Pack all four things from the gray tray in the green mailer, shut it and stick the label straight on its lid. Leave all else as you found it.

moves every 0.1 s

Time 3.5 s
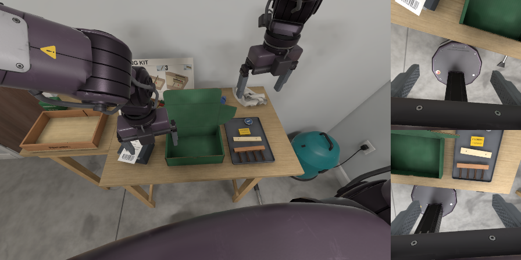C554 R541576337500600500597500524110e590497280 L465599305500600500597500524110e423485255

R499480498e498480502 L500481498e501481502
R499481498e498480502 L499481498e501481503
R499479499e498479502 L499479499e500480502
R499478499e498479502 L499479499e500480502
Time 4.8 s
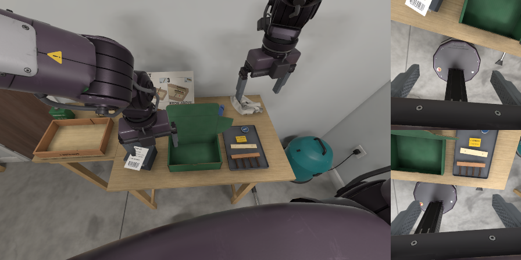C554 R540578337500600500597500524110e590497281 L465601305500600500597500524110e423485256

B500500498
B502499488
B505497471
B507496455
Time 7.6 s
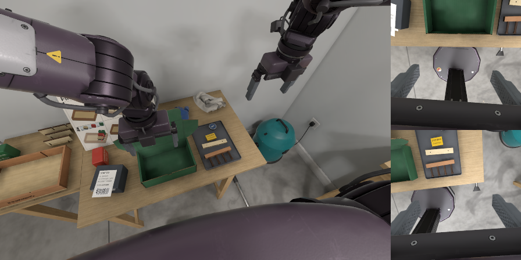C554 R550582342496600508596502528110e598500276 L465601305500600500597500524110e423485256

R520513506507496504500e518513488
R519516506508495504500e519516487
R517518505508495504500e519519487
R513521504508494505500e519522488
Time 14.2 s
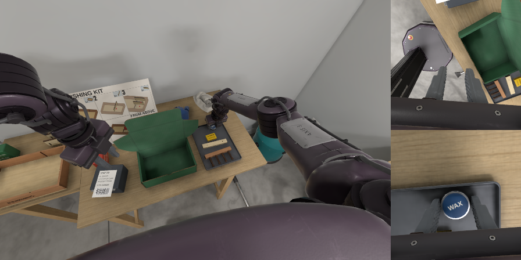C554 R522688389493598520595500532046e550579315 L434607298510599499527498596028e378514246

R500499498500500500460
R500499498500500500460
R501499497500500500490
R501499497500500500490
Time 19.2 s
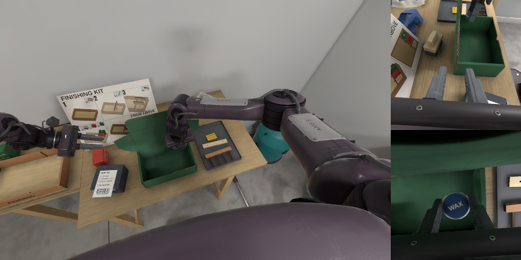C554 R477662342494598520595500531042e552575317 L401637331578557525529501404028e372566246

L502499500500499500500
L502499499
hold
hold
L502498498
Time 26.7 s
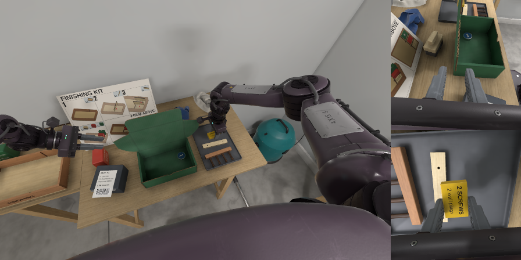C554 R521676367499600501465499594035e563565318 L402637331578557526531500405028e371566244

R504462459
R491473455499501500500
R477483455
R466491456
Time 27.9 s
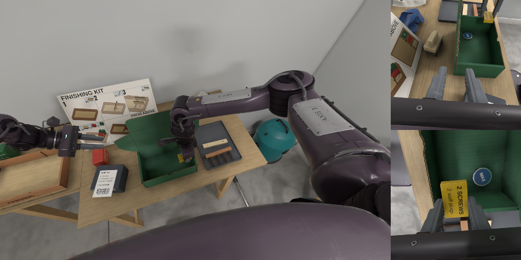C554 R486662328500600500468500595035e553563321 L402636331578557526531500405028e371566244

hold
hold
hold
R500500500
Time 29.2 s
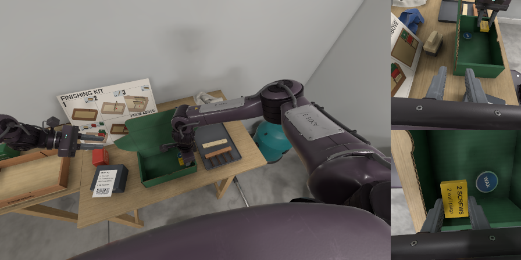C554 R485675328500600499468501595035e549570319 L402636331578557526531500405028e371566244

R501533500e489517494
R502524499501500500510
R501515499501501500503
R501509499500500500507
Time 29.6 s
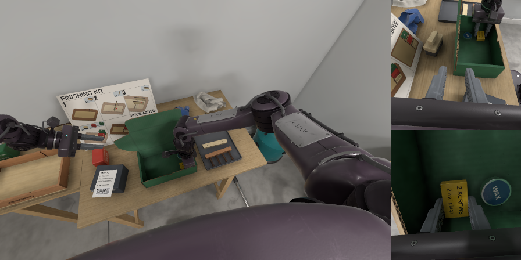C554 R485687329500600500469500595037e546576317 L402636331578557526531500405028e371566244

R501504499
hold
hold
hold
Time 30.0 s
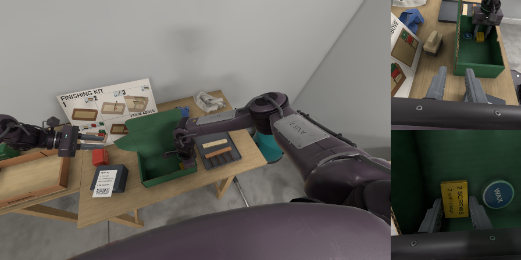C554 R485689328500600500468500595039e545577317 L402636331578557526531500405028e371566244

hold
hold
hold
R501473499
R502448500500501501496
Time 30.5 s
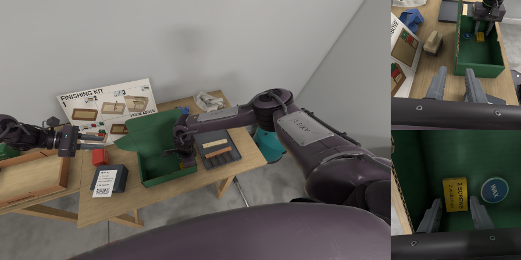C554 R485681328500600500468500595042e547574317 L402636331578557526531500405028e371566244

R506442502e519470509
R514450502500500500500e518471507
R529467508500499499496
R545484514
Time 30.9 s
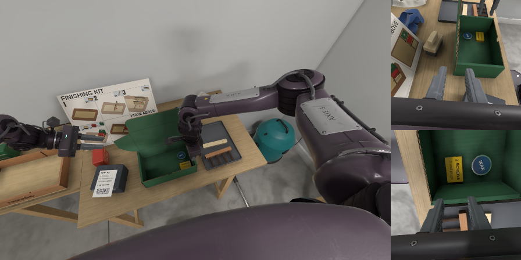C554 R494663332500600500468500595036e558563320 L402636331578557526531500405028e371566244

R555495518500499500500
R558501520500498500500
R558504521
R553508521500499500500e529496489
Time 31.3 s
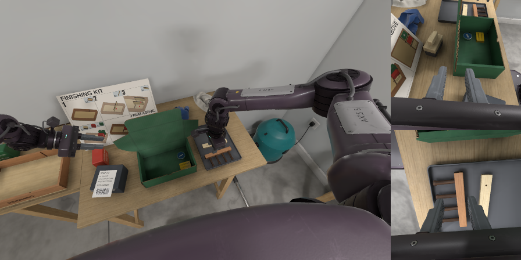C554 R518664341500600500467500594036e577559316 L402636331578557526531500405028e370566244

R536521518500499500500e510504495
R518531512500499500500e495513500
R506523506e492510502
hold
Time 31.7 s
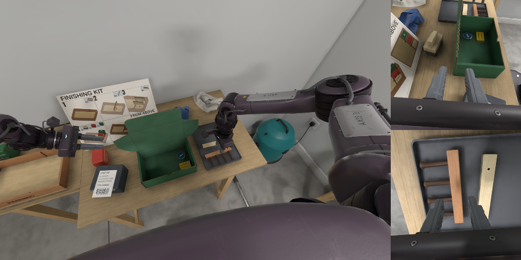C554 R526673345500600499465500594036e579562314 L402636331578557526531500405028e371566244

hold
hold
hold
hold
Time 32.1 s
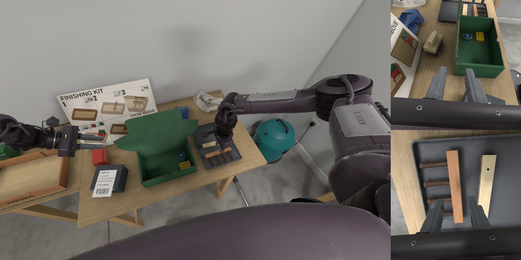C554 R526673346500600500465500594036e579562314 L402636331578557526531500405028e371566244

R501516499
R501531499
R501531499
R500523500500500500487
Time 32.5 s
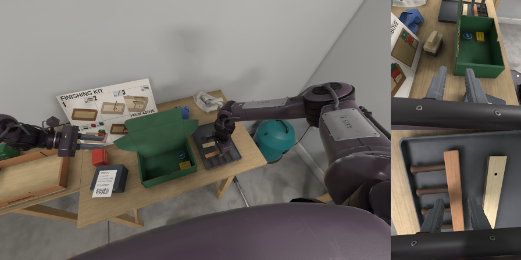C554 R526684345500600500465500594036e576567314 L402636331578557526531500405028e371566244

R501515500
R501509499
hold
hold
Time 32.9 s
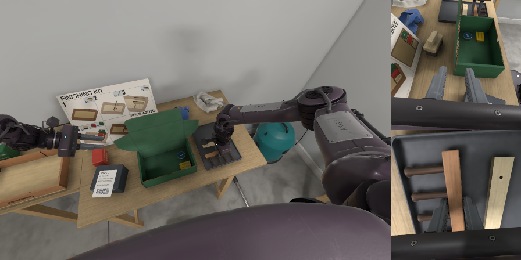C554 R526688345500600499465501594023e574570314 L402636331578557526531500405028e371566244

R500499500501500501477
hold
R501500499500500500500
hold
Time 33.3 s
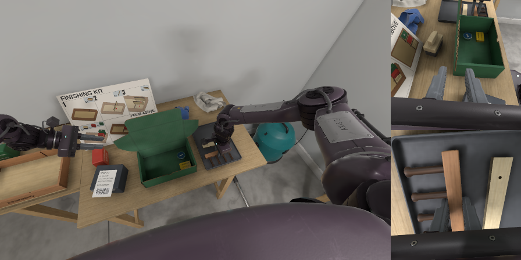C554 R526688346500600500465500594019e574570314 L402636331578557526531500405028e371566244

hold
hold
R501494499
R501484499
R500465500
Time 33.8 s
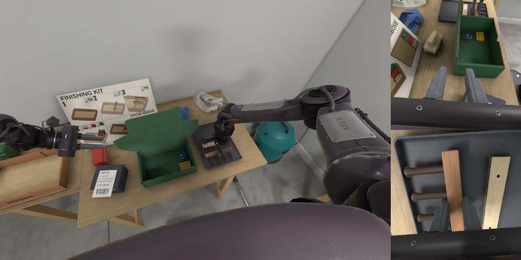C554 R526685346500600500465500594019e575568314 L402636331578557526531500405028e371566244

R499449498e513473501
R490449496e505475503
R477460493499501500500e492486506
R460476489e475494511
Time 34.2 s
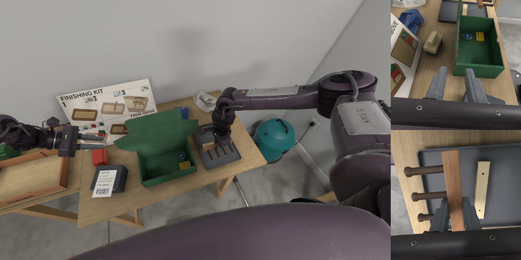C554 R520665345499600500466500594019e578559315 L402636331578557526531500405028e370566244

R447489486
R442495485
R441497484500501500500
R442498484
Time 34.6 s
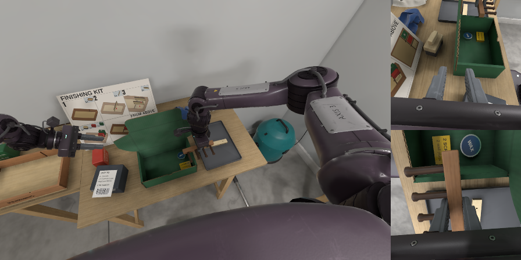C554 R496662338500600499467501594019e560561320 L402636331578557526531500405028e371566244

R443500484
R443500484501501500500e443504498
R442500484
R442499485
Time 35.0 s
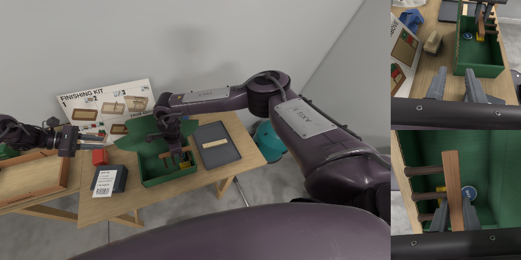C554 R469662332500600500468500595019e536564319 L402636331578557526531500405028e371566244

R447500485500501501500
R467499491
R490499497
hold
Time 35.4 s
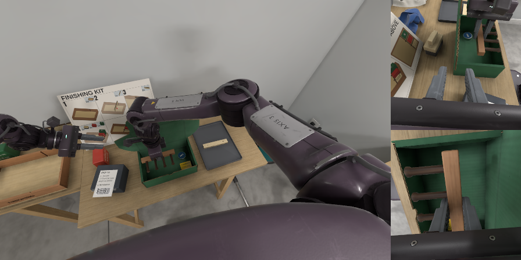C554 R454662328500600500469500595019e523566315 L403636331578557526531500405028e372566244

hold
R502499499
hold
hold
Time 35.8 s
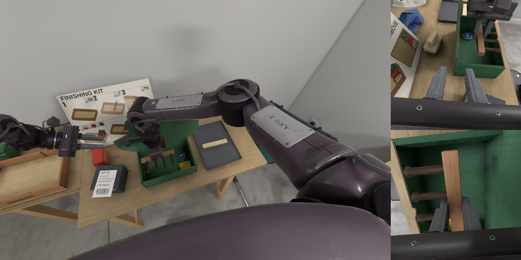C554 R454662328499600500469500595019e522566315 L402636331578557526531500405028e371566244

hold
R503499499
hold
hold
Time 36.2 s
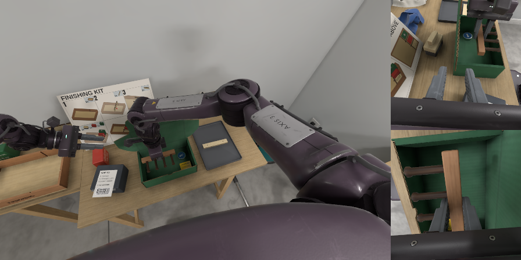C554 R454662328500600500469500595019e522566315 L402636331578557526531500405028e371566244

hold
hold
R501517498
R502536499
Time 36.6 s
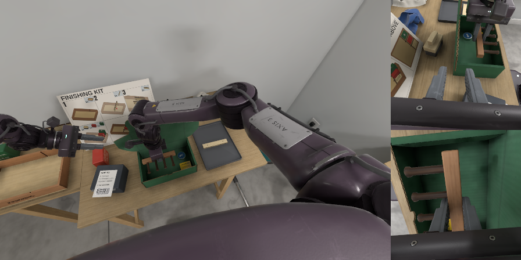C554 R454668328500600500469500595019e521567314 L402636331578557526531500405028e371566244

R502543499
R502541500
R502533499
R501524499500500500510
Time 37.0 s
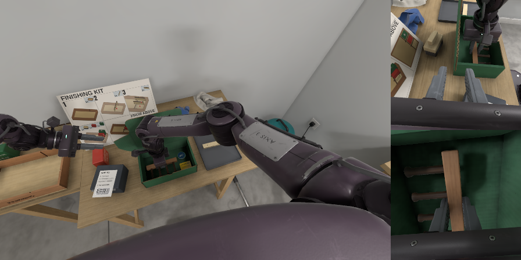C554 R455685328500600500469500595019e517577308 L402636331578557526531500405028e371566244

R501515499500500500504
R501508499501500501507
R502503499
R503500499500500500500
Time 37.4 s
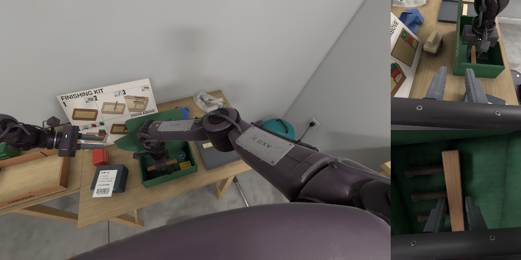C554 R455689328499600500469500595027e515580306 L402636331578557526531500405028e371566244

hold
hold
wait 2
R501473499
R502447499500500500514e515470521
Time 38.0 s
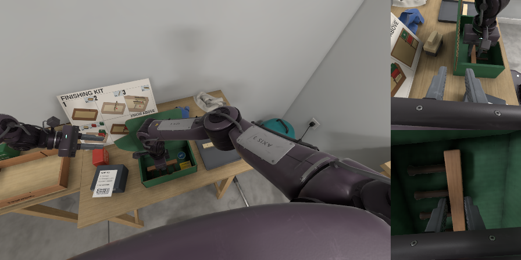C554 R455684328500600500469500595026e517578308 L402636331578557526531500405028e371566244

R507442501e518467521
R514450503e521474517
R529467508499501502500e534481518
R545483513499501503500e551490516
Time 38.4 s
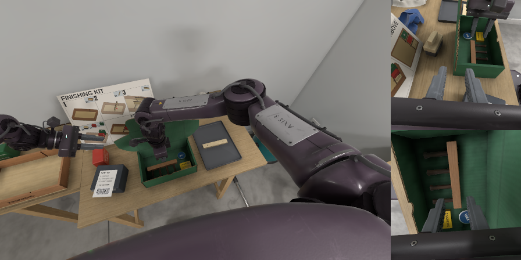C554 R461664330498600500469500595040e529565318 L402636331578557526531500405028e372567244

R555494517498501504500e556494512
R558498518498501504500
R558499518499501504500
R556498518499501504500
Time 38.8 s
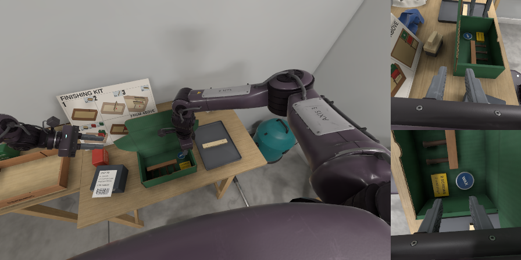C554 R485662338492600498471499596040e555563320 L402636331578557526531500405028e371566244

R556499520498501504500
R555501523499501504500
R553503527499501503500
R551504530499501503500e522495493
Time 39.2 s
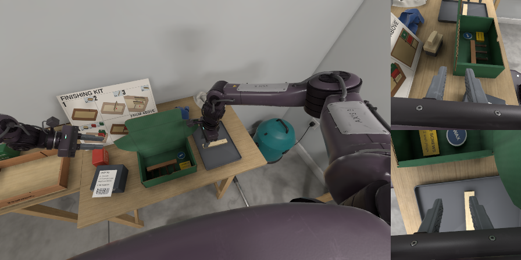C554 R508662349487599496472500596040e575561316 L402636331578557526531500405028e371566244

R548506531499501504500
R544509529499501504500
R528520518499501503500
R511528507499500503500
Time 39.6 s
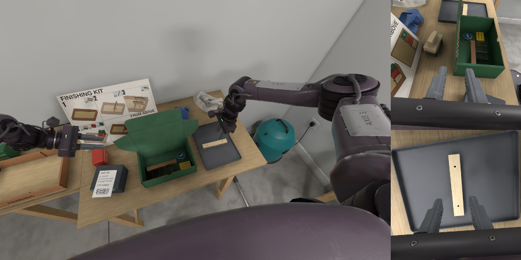C554 R526668361481598495474500596040e580562314 L402636331578557526531500405028e370566244

R502519500
R500506499
hold
hold
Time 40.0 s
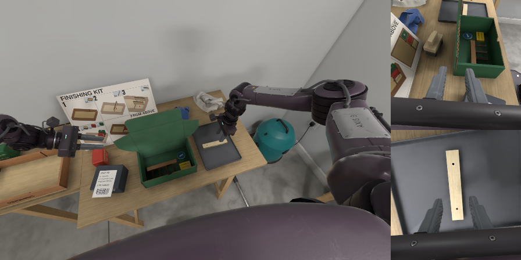C554 R527673361479598494473500596040e579565314 L402636331578557526531500405028e371566244

hold
R501499499
R498507498
R494523497
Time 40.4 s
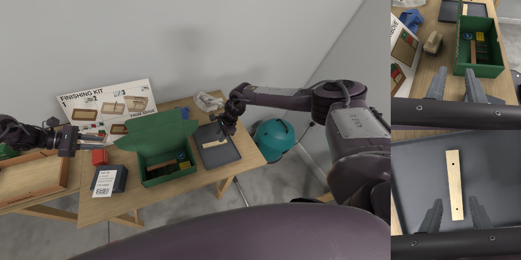C554 R526674361479598494473500596040e578566314 L402636331578557526531500405028e371566244

R492530496
R493526497
R495518498501500500487
R497512498
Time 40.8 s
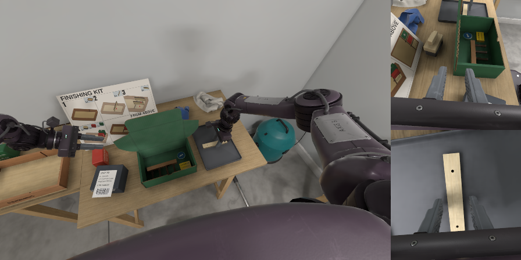C554 R523686360480598494473500596040e572572314 L402636331578557526531500405028e371566244

R500506498
hold
hold
R500499499500500500473
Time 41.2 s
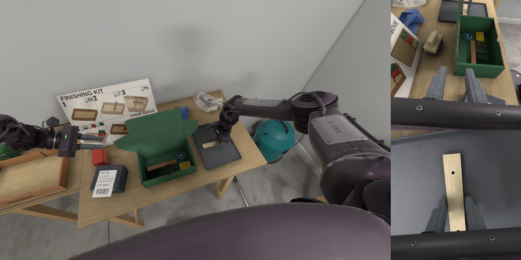C554 R523688360480598495473500596027e571574314 L402636331578557526531500405028e371566244

hold
hold
hold
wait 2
R501493499
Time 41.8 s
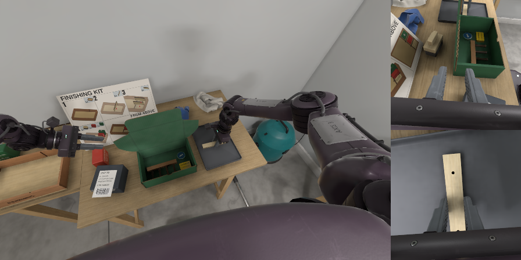C554 R522688360480598494473500596023e571574314 L402636331578557526531500405028e371566244

R502485498
R507468493e518479500
R511453487
R506452477
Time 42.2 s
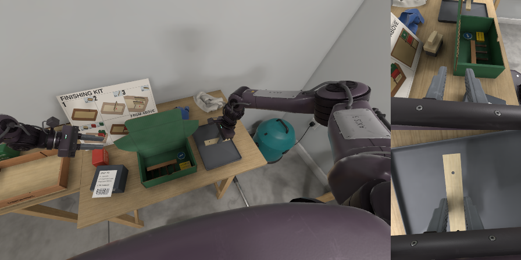C554 R525672356480598495473499596023e580565313 L402636331578557526531500405028e371566244

R495461469499499500500
R478475465
R461487464499499500500
R452494464e481502510
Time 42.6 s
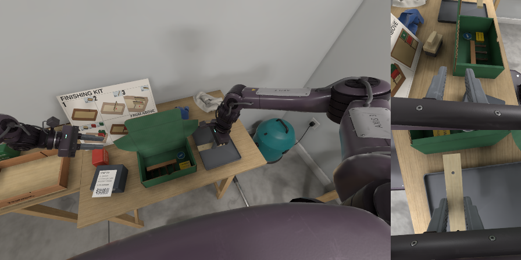C554 R512663341480598494472500596023e585561311 L402636331578557526531500405028e370566245

R450495466500499500500
R448496471500498500500
R446497475
R445498477
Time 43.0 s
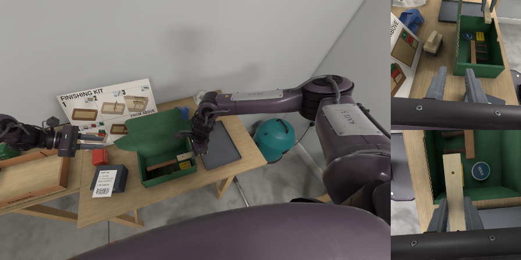C554 R489661329480598493470500595023e572564317 L402636331578557526531500405028e371566244

R444498479500499501500
R444498480e448506507
R445498480e448505503
R453498483501499500500e455505499
